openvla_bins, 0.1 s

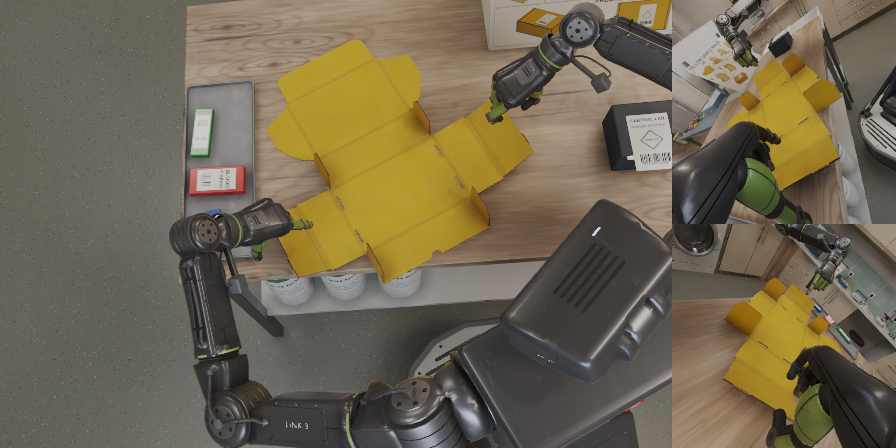R 338 -211 1347, 3 36 93, -89 43 -13, 25, tips 16 19 106, 16 75 108, 6 43 74, -10 40 66, -22 39 60. L -100 31 1312, 16 28 95, -85 52 -1, 67, tips 16 8 124, 15 -105 124, 6 -43 75, -10 -40 66, -21 -39 59. Base. Camera 2179, -10 -32 -94

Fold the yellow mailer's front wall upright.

128 128 128 128 128 128 68 128 128 128 128 128 128 128 128 128 128 128 128 128 128 128 128 128 128 128 128 128 191 127 129 127 128 128 128 128 128 128 128 128 128 128 128 128 128 128 128
